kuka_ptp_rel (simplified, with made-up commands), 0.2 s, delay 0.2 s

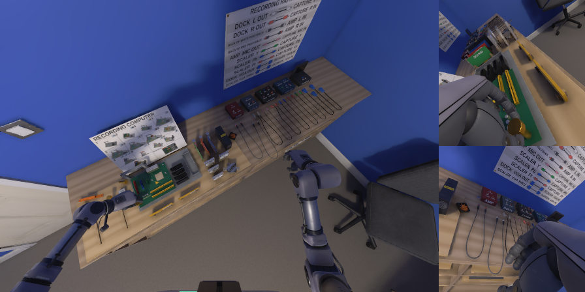R joints -7 18 124 14 -78 9, 432 -331 247, 0 0 -100, 100 2 0, 32, tips 15 23 124, 23 70 125, 5 70 126, -13 70 122, -33 70 109. L joints -31 52 97 88 -44 -72, 262 448 74, 0 1 -100, -59 81 1, 8, tips 14 -31 124, 22 -64 126, 5 -44 65, -12 -41 57, -27 -38 53. Torso joints 776. Base. Head 0 66. Camera 220 0 926, 41 0 -91, 0 -100 0

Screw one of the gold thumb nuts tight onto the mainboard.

R: PTP_REL {A1 -0.06, A2 -0.07, A3 0.01, A4 -0.05, A5 0.02, A6 -0.03}
R: GRIP(31.9)
L: PTP_REL {A1 3.40, A2 -2.00, A3 -1.66, A4 -3.12, A5 -7.56, A6 -6.14}
L: GRIP(0.0)
L: SET_thumb({thumb_x -2.0, thumb_y 11.8, thumb_z 3.9})
L: SET_index({index_x 1.0, index_y -13.4, index_z 4.8})
L: SET_middle({middle_x 0.0, middle_y 0.0, middle_z 1.4})
